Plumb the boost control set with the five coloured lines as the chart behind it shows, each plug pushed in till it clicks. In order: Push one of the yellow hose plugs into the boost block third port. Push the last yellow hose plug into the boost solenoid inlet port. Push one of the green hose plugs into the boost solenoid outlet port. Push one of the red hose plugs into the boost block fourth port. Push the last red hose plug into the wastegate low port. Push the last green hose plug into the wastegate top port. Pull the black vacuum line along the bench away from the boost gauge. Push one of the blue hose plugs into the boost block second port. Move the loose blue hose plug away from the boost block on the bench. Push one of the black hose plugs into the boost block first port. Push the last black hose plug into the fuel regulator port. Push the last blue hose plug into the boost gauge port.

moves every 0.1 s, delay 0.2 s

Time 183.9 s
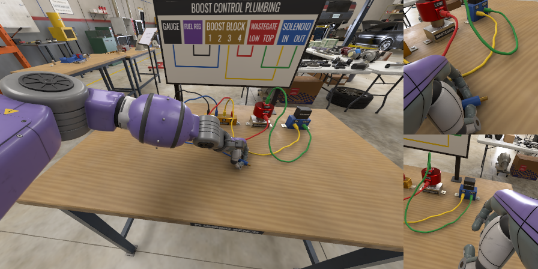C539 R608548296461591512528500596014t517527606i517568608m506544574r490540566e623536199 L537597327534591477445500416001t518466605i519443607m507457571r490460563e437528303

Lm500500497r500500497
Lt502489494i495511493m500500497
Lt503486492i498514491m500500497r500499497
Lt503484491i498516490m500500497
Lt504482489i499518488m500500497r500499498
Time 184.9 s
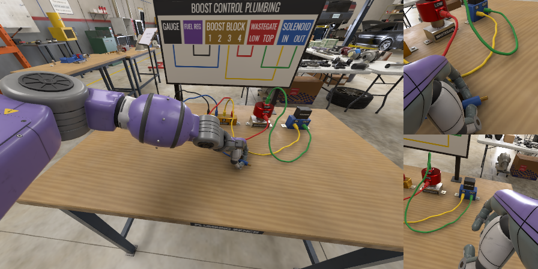C539 R608548296461591512528500596014t517527606i517568608m506544574r490540566e623536199 L537597327534591478445500416001t518466606i521443608m507456563r490458556e437528303

hold
Lt502489494i502512493
Lt502486492i502514491
Lt502484491i503516490
Lt502482489i504518488
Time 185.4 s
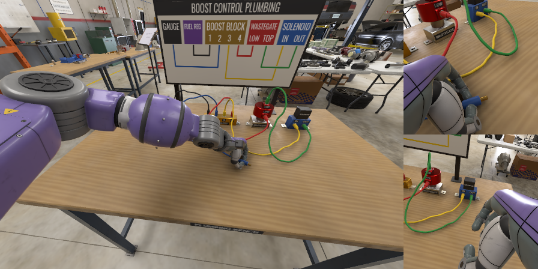C539 R608548296461591512528500596014t517527606i517568608m506544574r490540566e623536199 L537596327534591478445500417002t519466606i518443608m507455562r490457555e437528303

Lt501486492i502514491
Lt501490495i501511494
L500500500
L499497500t501489495e501495500
L498491499500499500500i502512493e498491499
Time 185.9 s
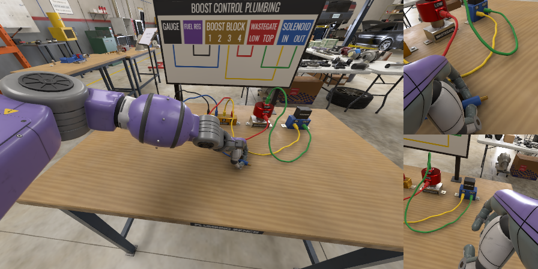C539 R608548296461591512528500596014t517527606i517568608m506544574r490540566e623536199 L537596327534591477445500417002t519466606i518443608m507455562r490457555e437528303

L494480494500495500500t501490495i502511494e490489497
L486471489499489500500i500511493e483486495
Re500500500 L473466484498482500500t503489494i498512492e472484491
L462462481498476500500t503486492i503514491e464480486
L454464485497472499500t502484491i503516490e464480483
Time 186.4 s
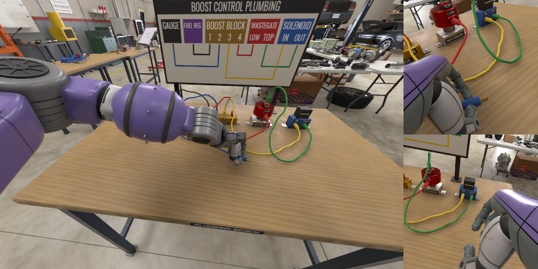C539 R608547296461591512528500596014t517527606i517568608m506544574r490540566e623535199 L530584322537591482459499409002t518466606i518443608m507455562r490457555e429521300

L447469490496470499500t502482489i504518488e464483480
L443474499496470500500t502480488i504519486e465485478
L441480506496469501500t503478486i504521484e465488477
L442486514497470500500i505521484e469492477
L442491519497471500500
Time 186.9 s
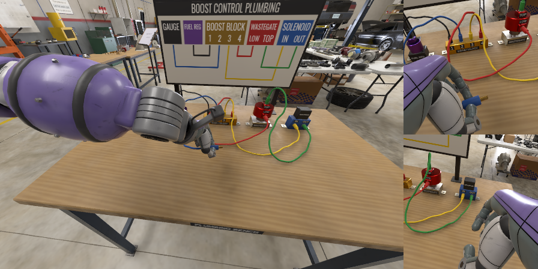C539 R608548296461591512528500596014t517527606i517568608m506544574r490540566e623536199 L502569320544590500512494401001t518465606i519444608m507455562r490457555e410514289

L444497525496472500500
L448502528496474501500
L450506533497474501500e489504491
L453509535497475500500e494503495
L454513540498474500500e499507501
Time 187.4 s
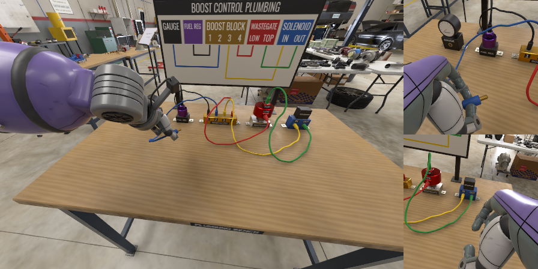C539 R608548296461591512528500596014t517527606i517568608m506544574r490540566e623536199 L473568334541590516559488420001t519465605i519444608m507455562r490457555e398515280

L457517542498475500500e504507506
L461521544497476500500
L465523545498477501500
L469526547498477501500
L473527546498478500500
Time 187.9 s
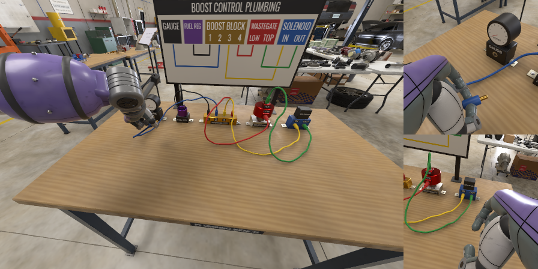C539 R608548296461591512529500596014t517527606i517568608m506544574r490540566e623536199 L450577357531591528588484455001t519465605i519444608m507455562r490457555e401519284

L478527544499480500500e532512524
L483526542499483500500
L489519536500488500500
L495512527500493501500
L498506518501496501500
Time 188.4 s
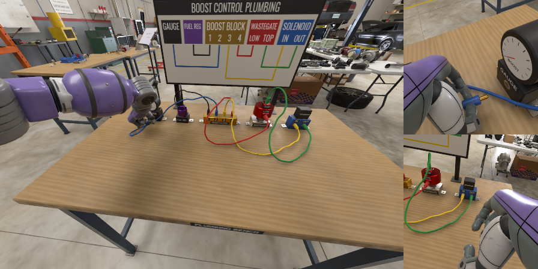C539 R608548296461591512529500596014t517527606i517568608m506544574r490540566e623536199 L439590380521592533597482487001t519465605i519444608m507455562r490457555e417527296

L501502510
L501501505t502480488i505520485
L501500502t502484491i504517488
Lt501488494i503513492m500499499r500499499
Lt500491496i502511494
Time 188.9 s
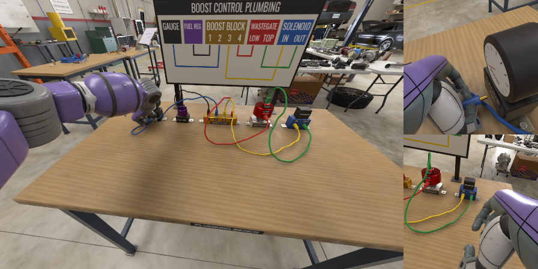C539 R608548296461591512528500596014t517527606i517568608m506544574r490540566e623536199 L438592385519592534598483490001t519465606i519444608m507455562r490457555e423530299

hold
L501499502499500500500m500500501r500500501
L502498503
L502499504499500500500
L501500504
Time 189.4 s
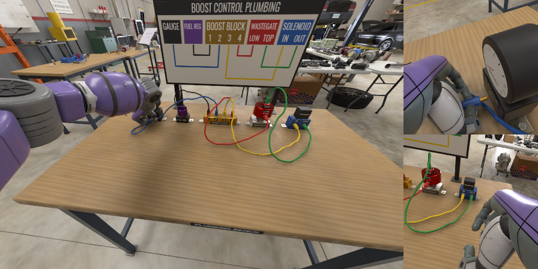C539 R608548296461591512528500596014t517527606i517568608m506544574r490540566e623536199 L439592386519592534598483490002t518466606i518443608m507454562r490456555e424530299

L501501503
L500501502
L500501502
hold
hold
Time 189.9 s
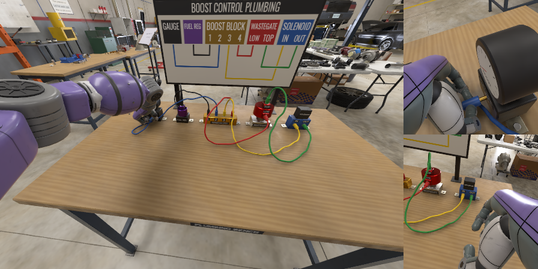C539 R608548296461591512528500596014t517527606i517568608m506544574r490540566e623536199 L439592388519592533598483490002t518466606i519444608m507454562r490456555e426530300

L500500501t502489494i503512492r500501500
Lt502486493i503514491
L501500501t502484491i503516490
Lt502481489i504517488
Lt503479487i505519486
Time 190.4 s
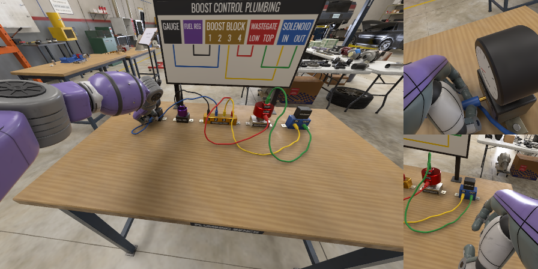C539 R608548296461591512528500596014t517527606i517568608m506544574r490540566e623536199 L439592388519592533598483490002t518466606i519444607m507454562r490457555e426530300

Lt503478486i504520485
hold
hold
hold
hold
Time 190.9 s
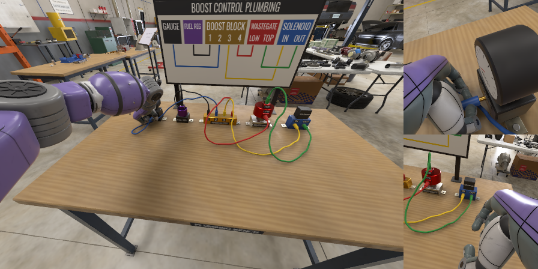C539 R608548296461591512528500596014t517527606i517568608m506544574r490540566e623536199 L439592388519592533598483490001t518465606i519444607m507454562r490457555e427531300

hold
hold
hold
hold
hold
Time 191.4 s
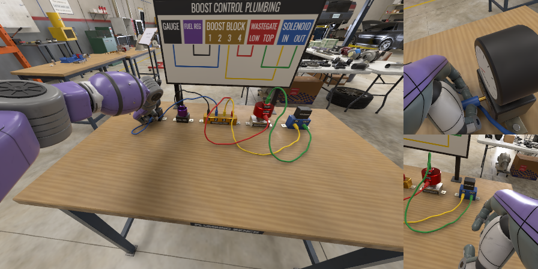C539 R608548296461591512528500596014t517527606i517568608m506544574r490540566e623536199 L439592388519592533598483490001t518465606i519444607m507454562r490457555e427531300

hold
hold
hold
hold
hold
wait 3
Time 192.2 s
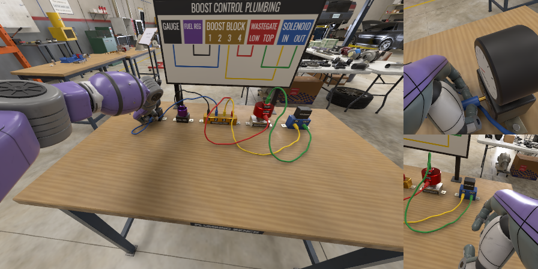C539 R608548296461591512528500596014t517527606i517568608m506544574r490540566e623536199 L439592388519592533598483490001t519465606i519444607m507454562r490457555e427531300

hold
hold
hold
hold
hold
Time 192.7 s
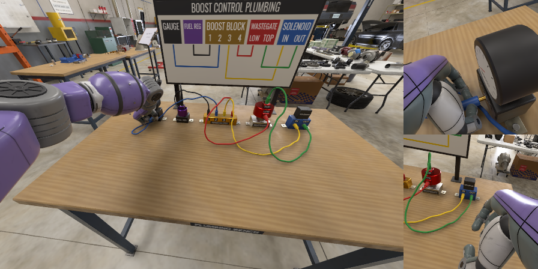C539 R608548296461591512528500596014t517527606i517568608m506544574r490540566e623536199 L439592388519592533598483490001t519465606i519444607m507454562r490457555e427531300

hold
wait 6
Lt501478485i504520486
hold
hold
hold
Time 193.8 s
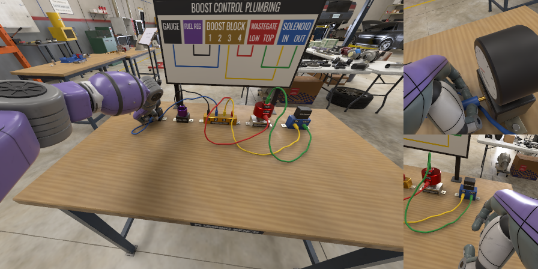C539 R608548296461591512528500596014t517527606i517568608m506544574r490540566e623536199 L439592388519592533598483490001t519465606i519444607m507454562r490457555e427531300

hold
hold
hold
hold
Lt500480487i504519487
Lt500483489i504518489
